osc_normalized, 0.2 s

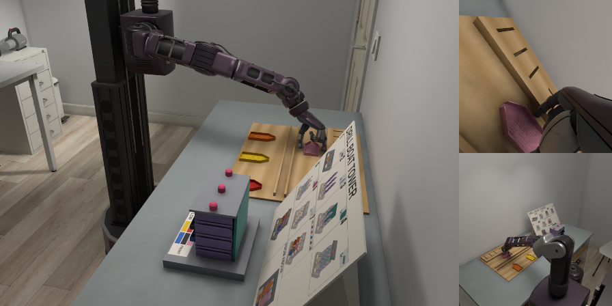R 699 -302 843, 0 -26 -97, 100 0 0, 38, tips 13 5 105, 12 74 106, 6 37 62, -9 34 55, -18 32 50. Base. Camera 685 -1468 1419, -19 86 -47, 98 22 1

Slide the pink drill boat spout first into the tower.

[0.002, -0.001, -0.003, 0.000, 0.000, 0.000, 0.06, 0.000, 0.000, 0.000, 0.000, 0.000, 0.000, 0.000, 0.000, 0.000, 0.000, 0.000, 0.000, 0.000, 0.000, 0.000, 0.000, 0.000, 0.000]
